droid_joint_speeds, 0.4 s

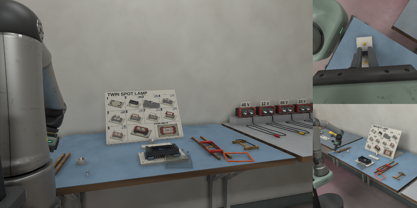R joints 5 1 15 128 20 68 53, 314 117 29, -30 27 -91, 80 60 -9, 13. Torso joints 280. Base. Camera -323 -203 318, 98 -17 -13, -17 -98 -3

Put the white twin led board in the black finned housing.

[0.00, -0.14, -0.01, -0.15, 0.00, 0.28, 0.07, 0.93, 0.000, 0.000, 0.000, 0.000]
